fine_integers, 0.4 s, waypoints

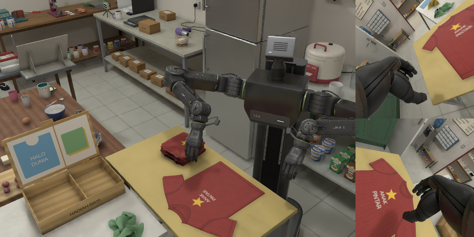R 496 -212 200, 0 0 -100, 99 13 0, 49, tips 13 10 105, 18 71 106, 3 72 105, -10 69 102, -23 70 92. L 411 167 179, 0 1 -100, -97 25 0, 49, tips 13 -10 105, 18 -71 106, 3 -72 105, -10 -69 102, -23 -70 92. Base. Camera 1569 319 1138, -74 -42 -53, -48 88 -4
49588,-21169,19972,20661,23647,-17,4921,1263,970,10484,1763,7098,10572,337,7205,10537,-1045,6932,10228,-2296,7025,9161,41138,16692,17944,-19241,24810,112,4923,1276,-969,10484,1760,-7103,10570,340,-7201,10534,-1043,-6919,10220,-2299,-7024,9158,0,0,0

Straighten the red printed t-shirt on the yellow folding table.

51648,-22268,17605,18818,25175,-92,3048,1317,1925,10327,1762,6541,10518,339,6696,10487,-1046,6812,10227,-2301,6855,9169,39489,11716,15918,-15710,27226,76,3050,1329,-1924,10327,1759,-6547,10516,342,-6692,10484,-1045,-6798,10219,-2301,-6879,9162,-7,7,-1
